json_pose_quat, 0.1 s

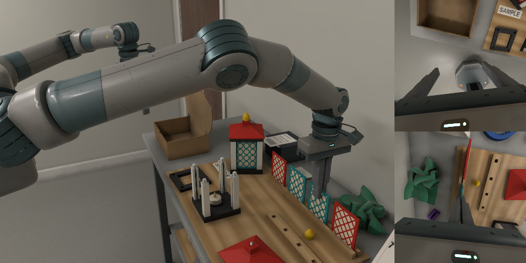R 702 -535 105, 0 0 -100, -94 35 0, 3. L 537 122 238, 0 0 -100, 0 -100 0, 128. Base. Camera -9 -923 633, 57 72 -40, 77 -64 -5
{"right": {"position": [0.702, -0.535, 0.105], "rotation": [0.002, 0.569, -0.822, 0.001], "gripper": 0.003}, "left": {"position": [0.537, 0.122, 0.238], "rotation": [0.001, -1.000, 0.000, 0.001], "gripper": 0.128}, "base": [0.000, 0.000, 0.000]}

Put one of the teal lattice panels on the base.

{"right": {"position": [0.701, -0.535, 0.109], "rotation": [0.001, 0.569, -0.822, -0.001], "gripper": 0.000}, "left": {"position": [0.538, 0.122, 0.238], "rotation": [0.001, -1.000, 0.000, 0.000]}}
